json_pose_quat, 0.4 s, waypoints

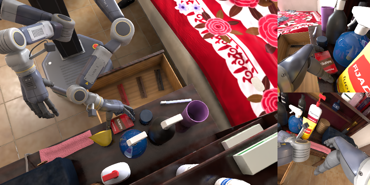R 518 -99 351, 8 13 -99, 98 -18 6, 96, tips 15 -12 123, 21 106 124, 4 106 125, -13 107 122, -28 104 102. L 663 95 168, 62 0 -79, 0 -100 0, 96, tips 15 12 123, 23 -106 124, 6 -106 125, -10 -40 66, -22 -39 60. Camera 842 53 1079, -28 18 -94, 42 90 5
{"right": {"position": [0.518, -0.099, 0.351], "rotation": [0.022, -0.765, -0.639, -0.073], "gripper": 0.096, "thumb": [0.015, -0.012, 0.123], "index": [0.021, 0.106, 0.124], "middle": [0.004, 0.106, 0.125], "ring": [-0.013, 0.107, 0.122], "little": [-0.028, 0.104, 0.102]}, "left": {"position": [0.663, 0.095, 0.168], "rotation": [0.001, -0.945, 0.002, -0.326], "gripper": 0.096, "thumb": [0.015, 0.012, 0.123], "index": [0.023, -0.106, 0.124], "middle": [0.006, -0.106, 0.125], "ring": [-0.010, -0.040, 0.066], "little": [-0.022, -0.039, 0.060]}}

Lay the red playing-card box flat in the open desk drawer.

{"right": {"position": [0.519, -0.099, 0.351]}, "left": {"rotation": [0.001, -0.945, 0.005, -0.327], "gripper": 0.083, "thumb": [0.015, 0.000, 0.124], "index": [0.023, -0.098, 0.125], "middle": [0.007, -0.094, 0.125], "ring": [-0.010, -0.041, 0.067], "little": [-0.021, -0.040, 0.060]}}
